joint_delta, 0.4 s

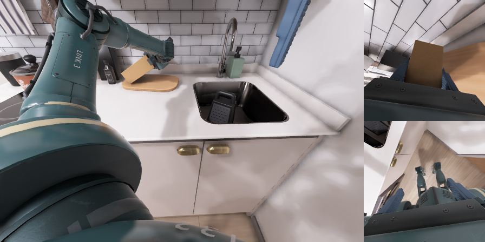R joints 152 8 -99 83 -29 99 -106, 287 27 290, 0 0 -100, 0 -100 0, 110. L joints -43 133 12 70 -121 62 -143, 540 692 131, 24 90 -37, 31 -43 -85, 69. Torso joints 349. Camera 92 58 325, 58 53 -62, 67 -74 0

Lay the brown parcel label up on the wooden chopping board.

L485506508495510499507527
